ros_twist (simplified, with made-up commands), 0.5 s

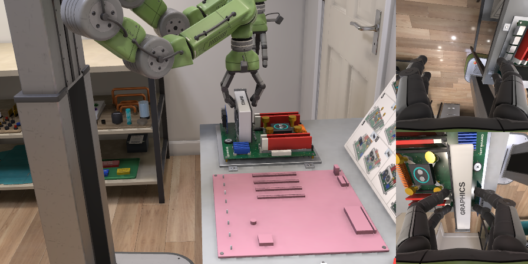R 388 84 119, 1 0 -100, -100 -8 -1, 45, tips 18 -31 147, 18 31 147, -18 31 147, -18 -31 147. L 435 356 168, 0 0 -100, 13 -99 0, 126, tips 18 74 147, 18 -74 147, -18 -74 147, -18 74 147. Base. Camera 368 -1186 588, -8 91 -41, 100 7 -4

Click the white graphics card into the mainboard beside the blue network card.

right_twist: {linear: {x: 0.045, y: -0.075, z: 0.084}, angular: {x: 0.00, y: 0.00, z: 0.00}}
right_gripper: {position: 0.083}
right_thumb: {thumb_x: 0.000, thumb_y: -0.038, thumb_z: 0.000}
right_index: {index_x: 0.000, index_y: 0.039, index_z: 0.000}
right_middle: {middle_x: 0.000, middle_y: 0.040, middle_z: 0.000}
right_ring: {ring_x: 0.000, ring_y: -0.040, ring_z: 0.001}
left_twist: {linear: {x: 0.000, y: 0.000, z: 0.000}, angular: {x: 0.00, y: 0.00, z: 0.00}}
left_gripper: {position: 0.126}
left_thumb: {thumb_x: 0.000, thumb_y: 0.000, thumb_z: 0.000}
left_index: {index_x: 0.000, index_y: 0.000, index_z: 0.000}
left_middle: {middle_x: 0.000, middle_y: 0.000, middle_z: 0.000}
left_ring: {ring_x: 0.000, ring_y: 0.000, ring_z: 0.000}
cmd_vel: {linear: {x: 0.000, y: 0.000}, angular: {z: 0.000}}
